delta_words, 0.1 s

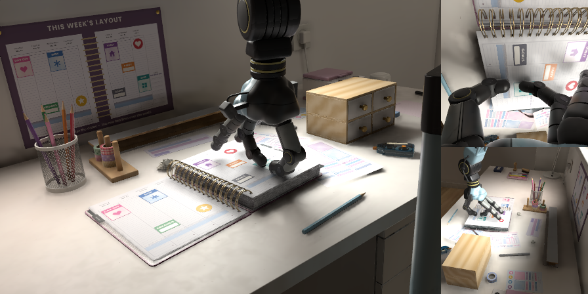R 59 328 732, -4 100 7, -58 -8 81, 16, tips 0 -21 158, 30 125 157, 0 18 160, -30 125 157. Base. Camera 361, -3 36 93, 100 9 0

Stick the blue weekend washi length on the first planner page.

R left 9 down 1 near 8 tipaway 0 open 1t500499501i500500500m500500501r500501500
